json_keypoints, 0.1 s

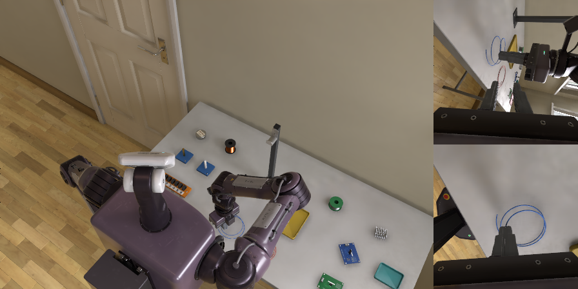R 364 18 46, -1 0 -100, 96 -28 -1, 0. L 249 67 100, 72 -60 -34, 26 -22 94, 26. Base. Camera -256 -438 1539, 49 38 -79, 58 -82 -3
{"right": {"points": [364.4, 18.1, 166.5, 354.1, 21.3, 46.6, 373.2, 15.7, 46.4]}, "left": {"points": [162.9, 139.6, 141.0, 255.3, 62.1, 121.7, 243.4, 72.1, 78.8]}, "base": [0.0, 0.0, 0.000]}

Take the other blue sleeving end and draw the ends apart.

{"right": {"points": [357.9, 15.3, 180.5, 347.1, 17.0, 60.5, 366.9, 14.0, 60.4]}, "left": {"points": [171.7, 133.1, 133.5, 264.1, 55.6, 113.9, 252.1, 65.6, 71.0]}, "base": [0.0, -0.2, 0.000]}
